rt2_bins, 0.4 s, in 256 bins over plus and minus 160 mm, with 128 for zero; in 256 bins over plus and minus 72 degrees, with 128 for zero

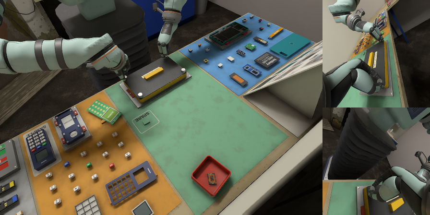R 372 -89 43, 0 -1 -100, -70 71 -1, 3, tips 12 27 104, 14 49 105, 5 37 58. L 371 87 43, 0 1 -100, -56 83 1, 2, tips 12 -28 104, 14 -50 106, 5 -37 57. Base. Camera 863 -231 500, -53 29 -80, 57 81 -9

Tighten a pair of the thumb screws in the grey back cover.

0 129 128 128 128 127 60 255 128 128 128 128 128 128 128 128 126 128 128 128 128 128 61 255 129 128 128 128 128 128 128 128 127 128 128 128
